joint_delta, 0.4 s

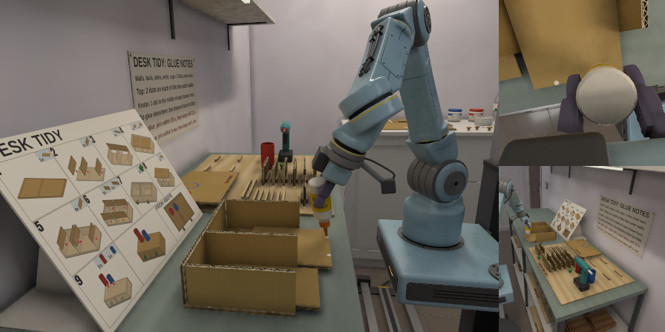R joints -27 20 38 108 -63 72 63, 371 344 968, 40 -15 -91, 3 -98 17, 37. Torso joints 404. Base. Camera 381 976 1205, 18 -95 -26, -98 -18 -3

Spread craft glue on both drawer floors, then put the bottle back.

R499502499491500512487496 B500500500
